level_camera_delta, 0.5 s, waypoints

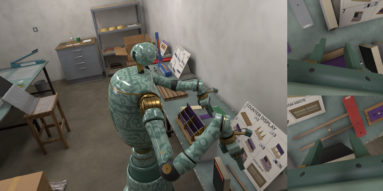R 329 730 622, 35 92 -21, -4 -21 -98, 60. L 347 777 1078, 38 91 -18, -35 -4 -94, 41. Base. Camera 933, -6 48 87, 99 13 0

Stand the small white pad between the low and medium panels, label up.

R500500500 L572558487503443501500 B500500500
